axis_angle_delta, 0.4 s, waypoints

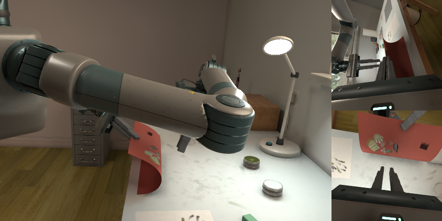R 459 -358 115, -22 22 -95, 71 71 0, 20. L 374 -219 124, 3 -94 -34, -31 31 -90, 2. Camera -227 -903 494, 71 65 -28, 68 -73 5

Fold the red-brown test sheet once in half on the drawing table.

right position: 0.0 0.0 0.0; rotation: -0.39 0.90 0.19 0.1
left position: 0.0 0.0 -0.2; rotation: -0.62 -0.77 0.10 1.2; gripper: 0.0
